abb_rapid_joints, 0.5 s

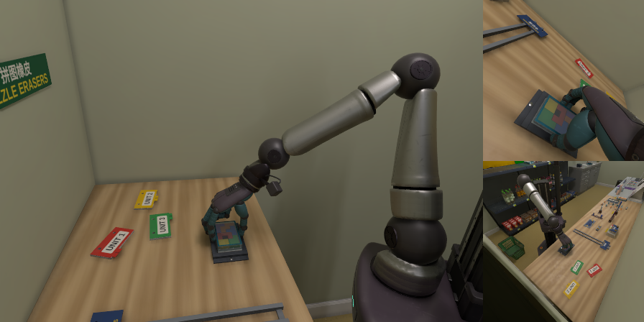R joints 66 26 75 119 -15 22 -21, 478 59 29, 0 0 -100, 83 55 0, 56, tips 15 11 125, 24 82 126, 6 82 125, -10 40 64, -21 39 58. Torso joints 546. Base. Camera 226 640 512, 32 -85 -41, -93 -37 4
MoveAbsJ [65.5,25.8,74.5,119.1,-15.0,21.5,-21.1], vmax, fine, tool0;
g_MoveTo 56.1;
Set_thumb [15.1,11.2,124.6];
Set_index [23.8,82.3,125.5];
Set_middle [6.3,82.2,125.2];
Set_ring [-9.8,40.0,64.4];
Set_little [-21.1,39.1,58.3];
Set_torso [545.6];
Set_base [0.0,0.0,0.0];

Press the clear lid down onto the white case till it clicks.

MoveAbsJ [66.3,25.6,75.4,118.9,-14.7,22.1,-21.3], vmax, fine, tool0;
g_MoveTo 40.4;
Set_thumb [16.1,25.2,122.6];
Set_index [22.8,73.3,124.5];
Set_middle [6.3,73.3,123.2];
Set_ring [-9.8,39.9,59.0];
Set_little [-20.0,39.1,54.6];
Set_base [-0.2,-0.1,0.0];
